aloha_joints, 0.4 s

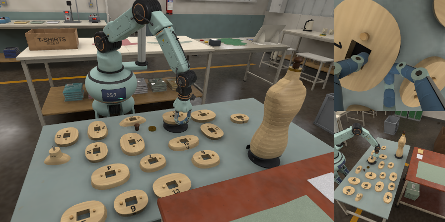R joints -33 49 90 -1 40 33, 411 304 63, -12 0 -99, 99 1 -12, 23, tips 0 -46 146, 5 4 145, -6 3 145. Torso joints 275. Base. Camera 1237 -63 635, -82 29 -49, 31 95 3
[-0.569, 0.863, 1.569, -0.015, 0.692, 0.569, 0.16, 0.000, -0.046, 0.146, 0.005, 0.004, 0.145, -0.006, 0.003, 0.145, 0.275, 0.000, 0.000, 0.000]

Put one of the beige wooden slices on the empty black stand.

[-0.567, 0.867, 1.567, -0.013, 0.693, 0.566, 0.06, 0.000, -0.020, 0.140, -0.009, -0.010, 0.133, 0.010, -0.013, 0.131, 0.275, 0.000, 0.000, 0.000]
